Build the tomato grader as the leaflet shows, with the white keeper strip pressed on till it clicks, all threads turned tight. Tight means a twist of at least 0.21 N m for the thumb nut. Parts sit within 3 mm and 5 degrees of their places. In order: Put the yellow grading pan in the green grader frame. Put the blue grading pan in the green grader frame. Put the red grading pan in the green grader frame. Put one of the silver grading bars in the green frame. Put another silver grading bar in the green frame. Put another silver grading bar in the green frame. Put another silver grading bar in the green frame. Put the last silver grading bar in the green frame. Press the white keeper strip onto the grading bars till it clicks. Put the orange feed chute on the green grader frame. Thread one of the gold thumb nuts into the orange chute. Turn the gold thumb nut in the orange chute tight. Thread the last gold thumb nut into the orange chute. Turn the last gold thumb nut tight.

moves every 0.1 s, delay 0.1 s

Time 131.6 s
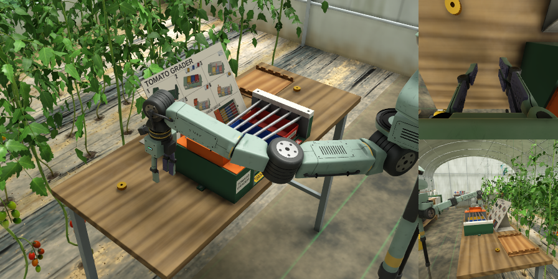C536 R463722503499600502565499576044e546681469

R499510499
hold
hold
hold
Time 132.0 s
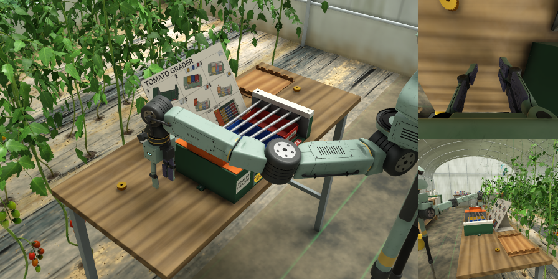C536 R463725503500600500565500576044e545683471

B503502500
B513509500
B527518499
B539525499
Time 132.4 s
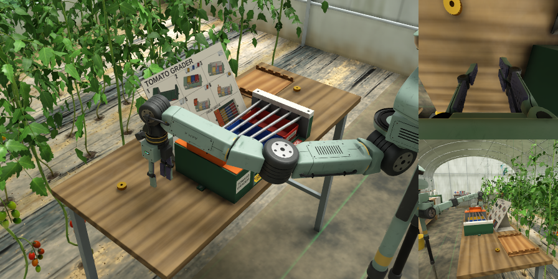C536 R459725503499600500565500576044e543683471

B545529499
B546530499
B541528499
B532522499
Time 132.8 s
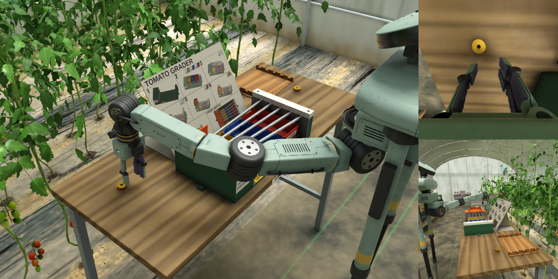C536 R437726507500600500565500576044e522683474

B518512500
R502498500500500500500
hold
hold
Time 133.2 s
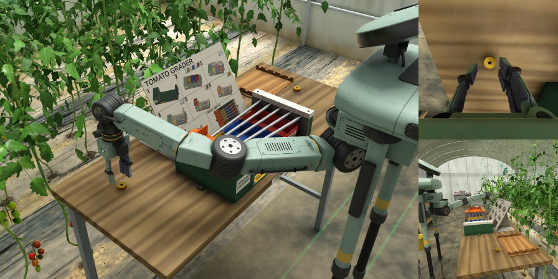C536 R429726508500600500565500576044e511683475

hold
hold
hold
R500499500500495500500
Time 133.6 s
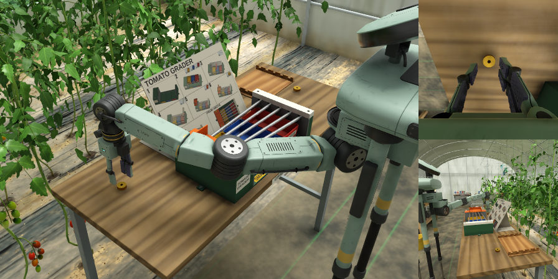C536 R429726508500600500565500576044e512683475

R500498500500490500500
R500497500500488500500
R500497500500488500500
R500497500500486500500
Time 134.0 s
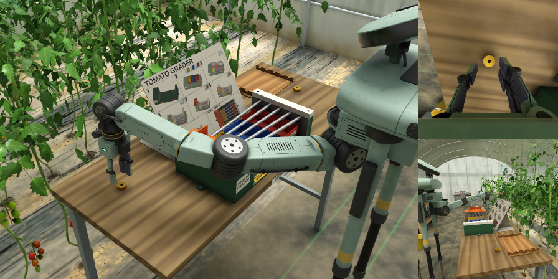C536 R429725508500600500554500584044e511683475

R500497500500484500500
R500497500500483500500
R500497500500482500500
R500497501500482500500
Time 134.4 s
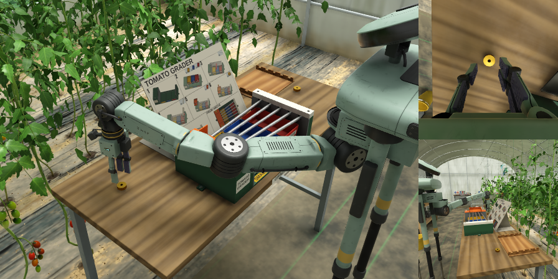C536 R429723508500600500533500595044e511682476

R500497501500482500500
R500498501500482500500
R500499500500482500500
R500501500500482500500
